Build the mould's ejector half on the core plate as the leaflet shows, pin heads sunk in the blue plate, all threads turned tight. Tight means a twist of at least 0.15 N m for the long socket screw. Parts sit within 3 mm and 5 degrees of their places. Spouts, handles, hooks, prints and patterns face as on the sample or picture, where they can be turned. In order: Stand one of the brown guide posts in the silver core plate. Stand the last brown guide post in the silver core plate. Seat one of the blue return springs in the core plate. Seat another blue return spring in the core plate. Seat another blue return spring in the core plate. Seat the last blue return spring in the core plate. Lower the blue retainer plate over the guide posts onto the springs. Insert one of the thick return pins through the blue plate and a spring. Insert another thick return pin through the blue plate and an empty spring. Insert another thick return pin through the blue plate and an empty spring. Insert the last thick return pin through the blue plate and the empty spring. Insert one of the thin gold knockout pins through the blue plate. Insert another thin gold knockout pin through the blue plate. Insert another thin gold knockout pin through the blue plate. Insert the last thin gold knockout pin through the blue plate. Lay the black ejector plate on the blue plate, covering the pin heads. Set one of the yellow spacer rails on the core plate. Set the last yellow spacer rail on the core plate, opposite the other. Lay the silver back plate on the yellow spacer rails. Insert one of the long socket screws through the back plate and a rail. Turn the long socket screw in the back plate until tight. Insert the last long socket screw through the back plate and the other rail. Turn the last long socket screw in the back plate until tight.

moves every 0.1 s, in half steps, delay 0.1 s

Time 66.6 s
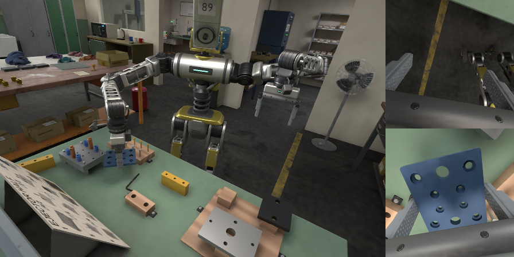C529 R438630410500600500473500596098e412575478 L582579419500600500412500548110e634536468

hold
R497494501500498500500
R490490502500492500500
R479482503500482500500
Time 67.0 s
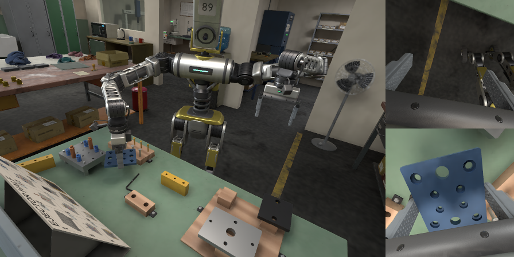C529 R438630410500600500472500596098e412575478 L582579419500600500412500548110e634536468

R468478506500474500500
R461474507500468500500
R461474507500466500500
R462474505499466502500
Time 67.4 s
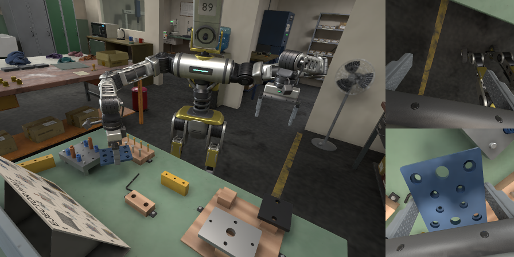C529 R431626411500600500453500588098e409572481 L582579419500600500412500548110e634536468

R459472506499466502500
R452470507500466500500
R449468508500466500500
R450468506500466500500
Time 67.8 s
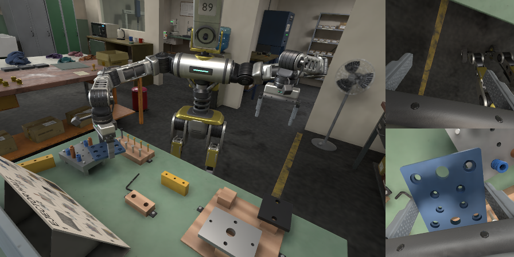C529 R421621413500600500432500574098e405569484 L582579419500600500412500548110e634536468

R457474505500466500500
R463480506500468500500
R469492504499474502500
R475502505499484502500
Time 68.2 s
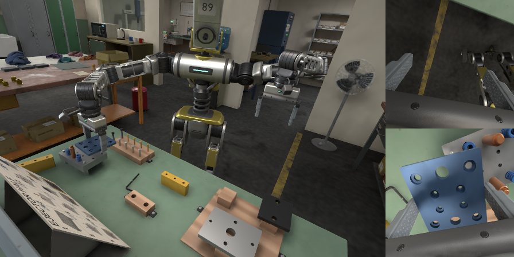C529 R412617414500600500417500555098e404567485 L582579419500600500412500548110e634536468

R485506503500492500500
hold
hold
hold
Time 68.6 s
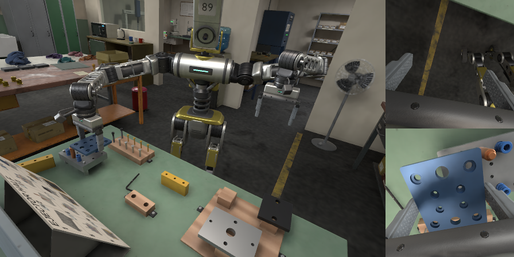C529 R409619414500600500414500551098e403567486 L582579419500600500412500548110e634536468

hold
hold
R502494501
R502492501
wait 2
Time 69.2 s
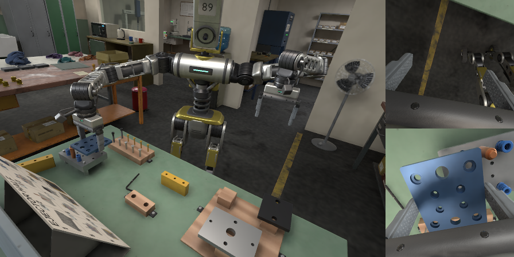C529 R410618414500600500414500551098e403567486 L582579419500600500412500548110e634536468

hold
R481496511
R459498524
R441498533
R437498535
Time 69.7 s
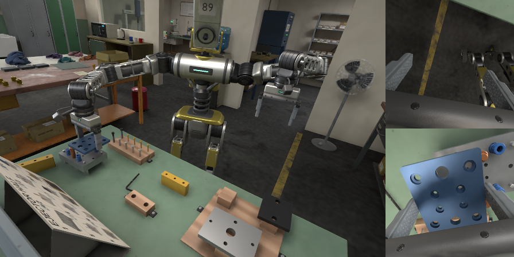C529 R404619417500600500414500551098e400567490 L582579419500600500412500548110e634536468

R451498527
R471500517
R487504507
R494510504
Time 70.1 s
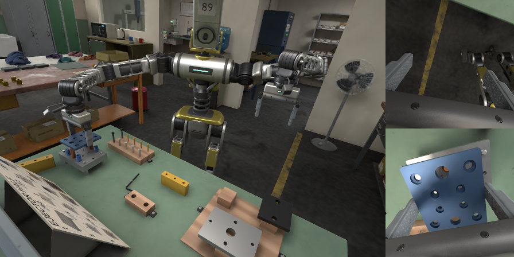C529 R395620422500600500414500551098e398567494 L582579419500600500412500548110e634536468

R499516502
R502520501
R502526501
R500528500
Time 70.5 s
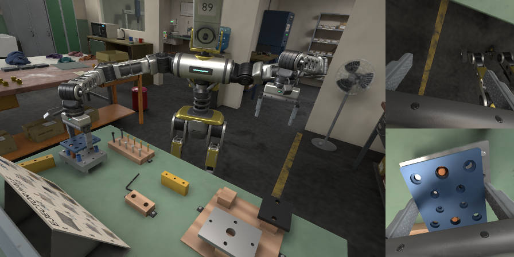C529 R395624422500600500414500551098e398569495 L582579419500600500412500548110e634536468

R500516500
hold
hold
R502496501
R500500500
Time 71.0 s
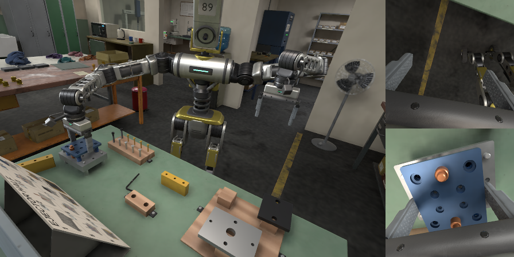C529 R395628422500600500414500551098e399570494 L582579419500600500412500548110e634536468

hold
R502502501500500500510
R502500501500500500508
hold
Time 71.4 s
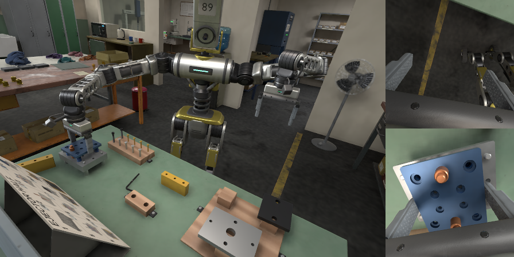C529 R395629422500600500414500551107e399570494 L582579419500600500412500548110e634536468

R499500502
R499496502
R499470502500498500500
R506440501500494500500
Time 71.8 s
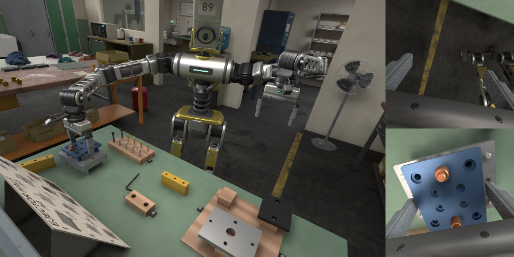C529 R395628422500600500414500551106e399569495 L582579419500600500412500548110e634536468

R529426504500484500500
R558434509500472500460
R586466517500468500460
R603500518500468500460
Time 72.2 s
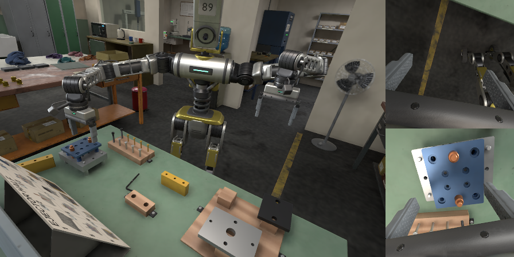C529 R403614424500600499407500537070e397565496 L582579419500600500412500548110e634536468

R612522518501470498460
R612528518501472498467
R609530519500468500500
R609530519500464500500
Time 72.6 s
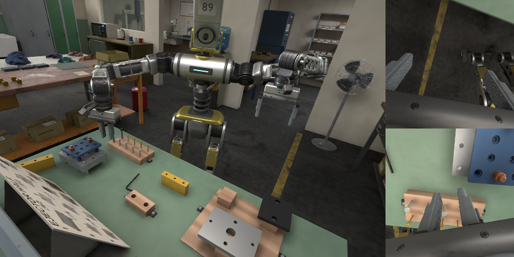C529 R426618428500600499401500516025e399569494 L582579419500600500412500548110e634536468

R604528517501462498500
R594528514501464498500
R572534512500476500500e520512474
R551534510500488500500
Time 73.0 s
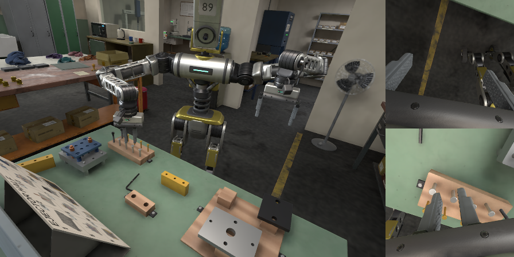C529 R447624431500600500401500490025e403573488 L582579419500600500412500548110e634535468

R527520505
R508508502
hold
hold
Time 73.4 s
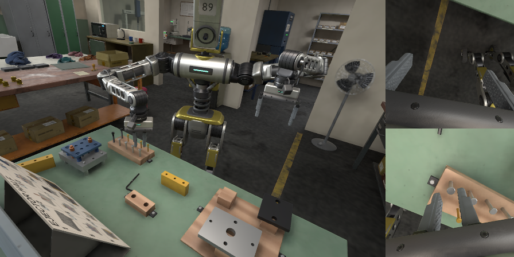C529 R452628432500600500401500487025e404574487 L582579419500600500412500548110e634535468

hold
hold
R498500499
R496502498
hold
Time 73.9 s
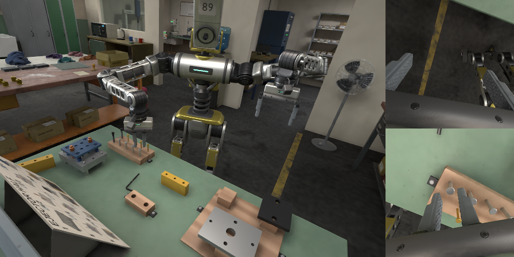C529 R452628432500600500401500487025e404574487 L582579419500600500412500548110e634535468

hold
hold
R500508500
R502518501500498500500
R501524503
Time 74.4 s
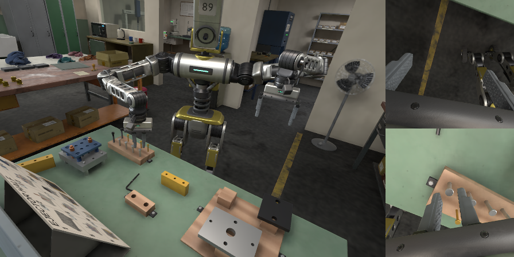C529 R451630432500600500401500487025e405575487 L582579419500600500412500548110e634535468

R500522500
R500512500
hold
hold
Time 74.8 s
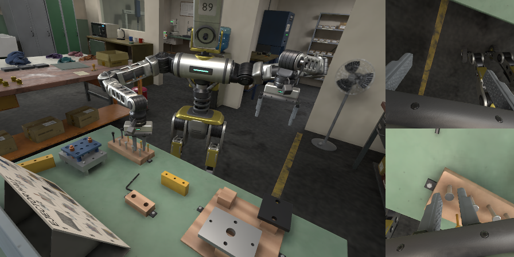C529 R452633432500600500401500486025e405576487 L582579419500600500412500548110e634535468

R500500500500500500475
hold
hold
hold
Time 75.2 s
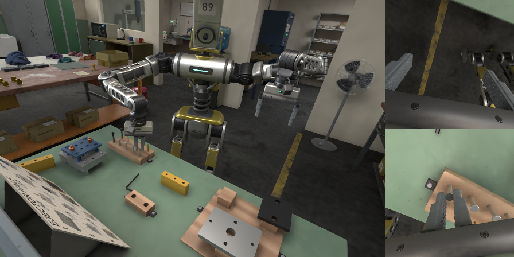C529 R452633432500600500401500486012e405576487 L582579419500600500412500548110e634535468

R500496500
R500472500
R498440499500498500500
R496412498500490500500
R490400497500480500500
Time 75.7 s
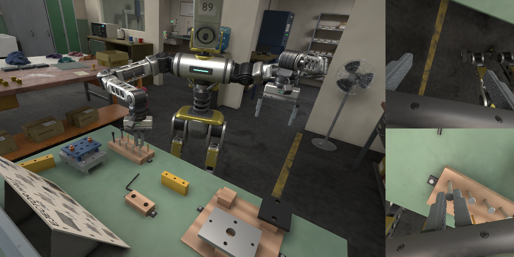C529 R451619432500600499402500481012e404571487 L582579419500600500412500548110e634535468

R471406490500472500500
R450424479502466501500
R426452469502464501500
R410478461500466500500
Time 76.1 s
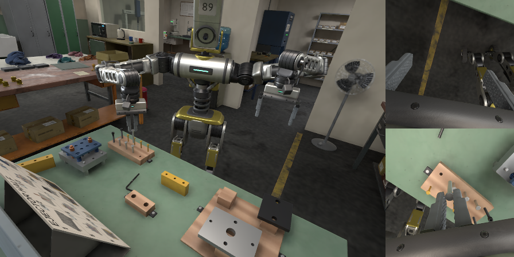C529 R442606428500600500408500461012e402564487 L582579419500600500412500548110e634535468

R400498458500468500500
R400504458499468502500
R407506462499466502500
R417506465499464502500
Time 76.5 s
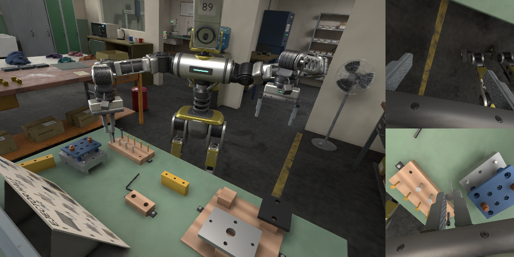C529 R421606420500600501420501440012e401562488 L582579419500600500412500548110e634535468

R421506465497462501500
R425506467497460501500
R431508472499460502500
R441510475500464500500
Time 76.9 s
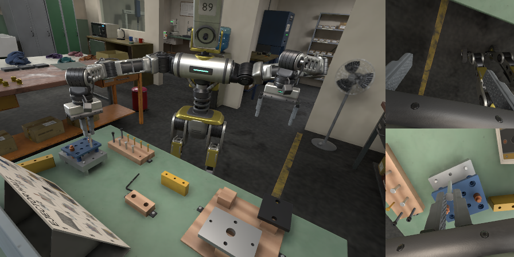C529 R405607413500600500439500420012e404561484 L582579419500600500412500548110e634535468

R452518480500474500500
R462522483499486502500
R478516491
R493506496
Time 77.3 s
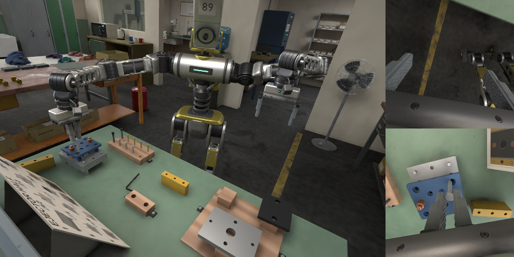C529 R397611409500600500450500414012e407561481 L582579419500600500412500548110e634535468

hold
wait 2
R500508500
R500514500
R500518500
